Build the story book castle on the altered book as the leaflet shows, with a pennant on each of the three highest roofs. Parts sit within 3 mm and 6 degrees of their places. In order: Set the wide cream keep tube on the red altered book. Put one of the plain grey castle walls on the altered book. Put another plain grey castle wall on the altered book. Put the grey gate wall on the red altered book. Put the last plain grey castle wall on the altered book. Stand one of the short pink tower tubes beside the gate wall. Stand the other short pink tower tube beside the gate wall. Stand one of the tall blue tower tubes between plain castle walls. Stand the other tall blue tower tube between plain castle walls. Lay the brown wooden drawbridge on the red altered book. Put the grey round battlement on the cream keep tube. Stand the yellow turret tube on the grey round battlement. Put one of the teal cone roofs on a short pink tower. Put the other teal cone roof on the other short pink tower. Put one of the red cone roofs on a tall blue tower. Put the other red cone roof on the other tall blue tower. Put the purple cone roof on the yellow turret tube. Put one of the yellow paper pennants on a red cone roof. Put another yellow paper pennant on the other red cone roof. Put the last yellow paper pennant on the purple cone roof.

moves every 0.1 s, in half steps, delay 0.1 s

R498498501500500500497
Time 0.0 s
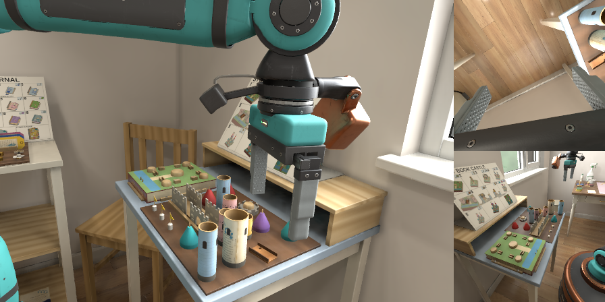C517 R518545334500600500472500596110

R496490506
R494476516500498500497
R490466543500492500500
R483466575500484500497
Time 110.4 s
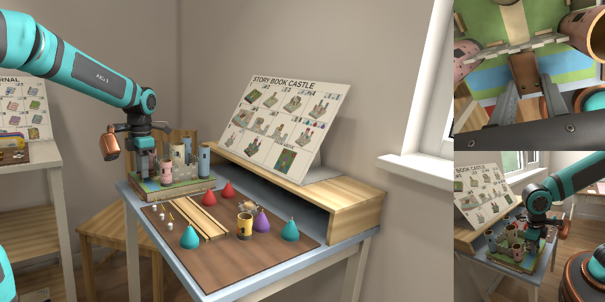C517 R437590470501600500555499416032

R499516498
R499516498
hold
R499506498
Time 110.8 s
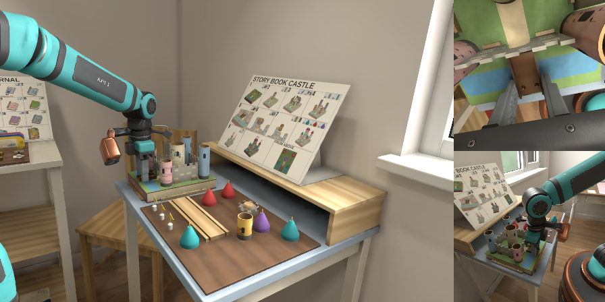C517 R437593470501600500555499416032

hold
hold
R499498498
R499498498500500500509
hold
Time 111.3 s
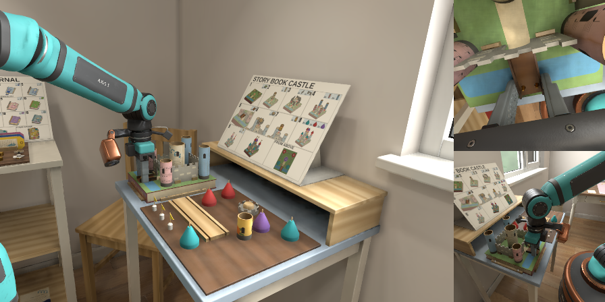C517 R437593470501600500555499416033

hold
hold
R499494498
R499476498
R499454498
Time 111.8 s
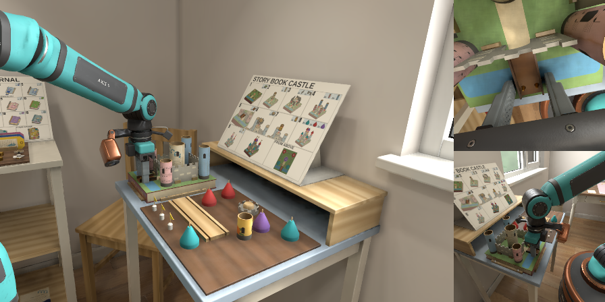C517 R437593470501600500555499416041

R498418496
R503392496
R525382488500504500500
R554394478500508500500
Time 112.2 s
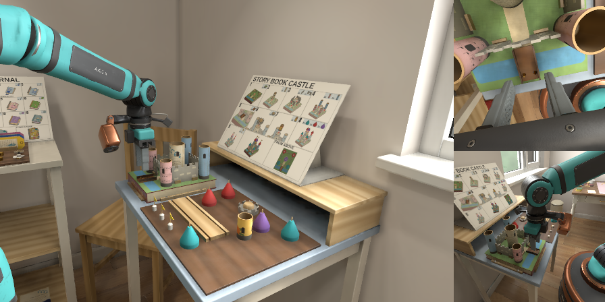C517 R438578469501600500555500416041

R588426466500512500500
R611458457500514500531
R625482450500516500500
R630494448500516500500
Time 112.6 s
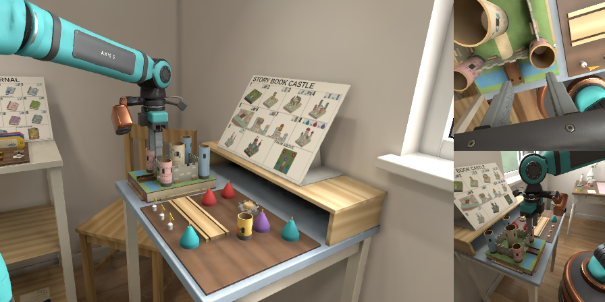C517 R454568464500600500548500412066

R632498447499516498500
R633500449499516498500
R633500449499518498500
R633500449499518498500
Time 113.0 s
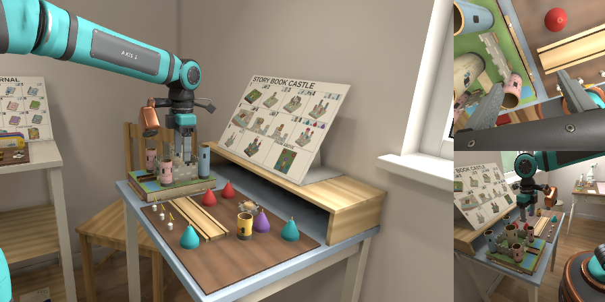C517 R475568455500600500540500408072

R633500449499518498500
R633504449499516498500
R631512450499516498500
R629526451500516500500
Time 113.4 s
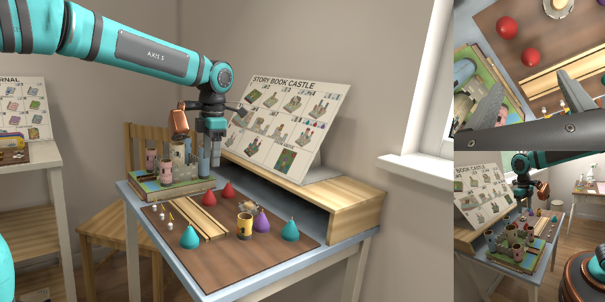C517 R497569447500600500531500405072

R620548455500518500500
R607570459500516500500
R582590467499514498500
R556596477499512498500
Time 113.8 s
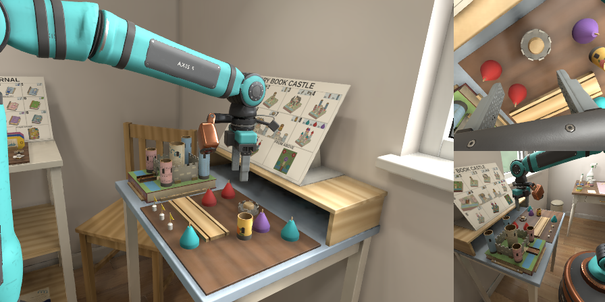C517 R515578441499600500523501403072

R531584485
R513562494499506498500
R505534496
hold
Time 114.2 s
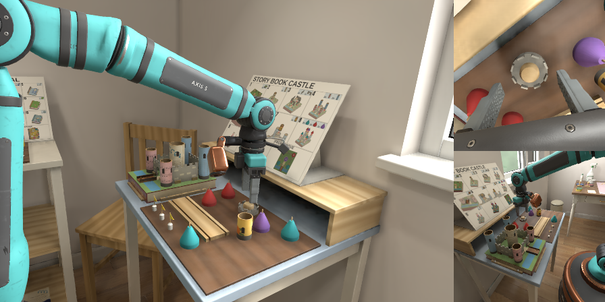C517 R519590439500600500519500402072

R499504498
hold
hold
hold
R499510498
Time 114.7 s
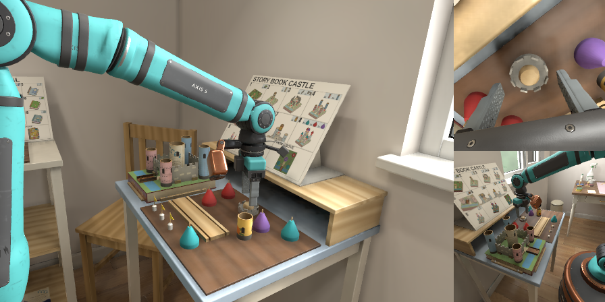C517 R519591439500600500519500402072

R500522500
R500536500
R500538500
R499534498
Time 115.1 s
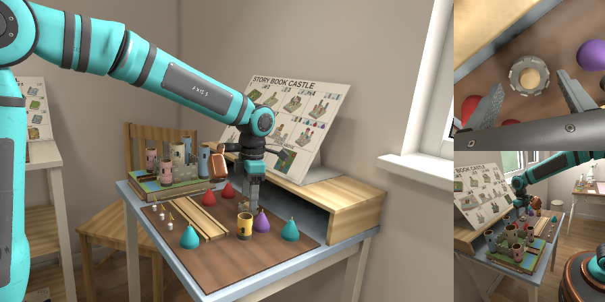C517 R519595439500600500519500402072

R498526496
R498516496
R499506498
hold
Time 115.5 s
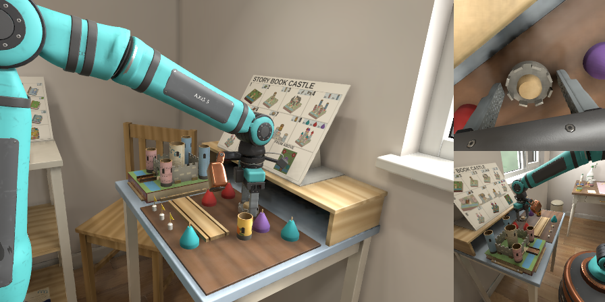C517 R519600439500600500519500402072

R499498498500500500497
hold
R497498499502500499497
hold
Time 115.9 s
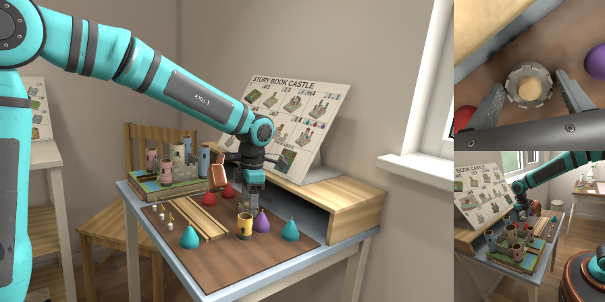C517 R519600439500600500519500402066

R497496499500500500497
R499496498500500500500
R499498498500500500497
hold
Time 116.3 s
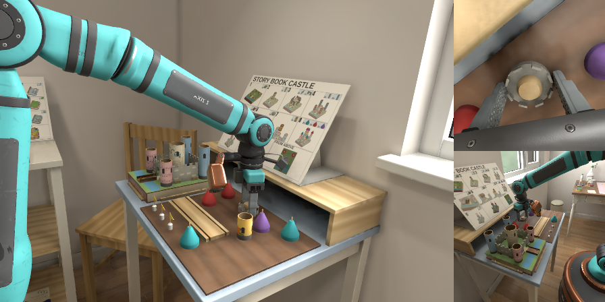C517 R519600439500600500519500402060

R499498498500500500497
hold
R499498498500500500497
hold
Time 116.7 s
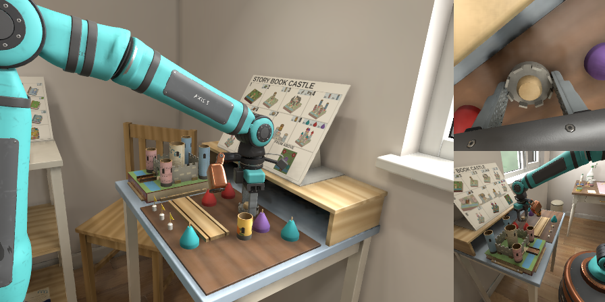C517 R519600439500600500519500402057

hold
hold
R499478498
R497456499
R496420502
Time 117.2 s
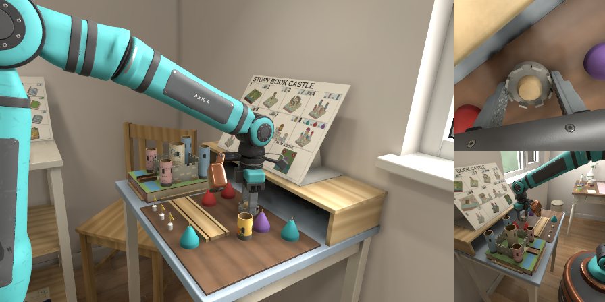C517 R519598439500600500519500402057

R491392504500498500500
R482376513500496500500
R470370521500494500500
R456376533500494500500
